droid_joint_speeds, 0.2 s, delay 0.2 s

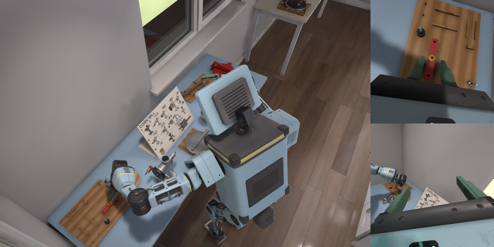R joints 98 16 -29 131 -120 75 10, 391 21 553, 46 89 -7, 82 -39 41, 110. L joints -36 93 38 94 -122 89 126, 334 697 95, -24 55 -80, 92 39 0, 36. Torso joints 441. Base. Camera -404 634 1561, 52 -32 -80, -54 -84 -1

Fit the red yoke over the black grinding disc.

[0.00, 0.00, 0.00, 0.00, 0.00, 0.00, -0.01, 0.00, -0.02, 0.04, -0.01, -0.02, 0.03, 0.00, 0.01, 0.68, 0.000, 0.000, 0.000, 0.00]
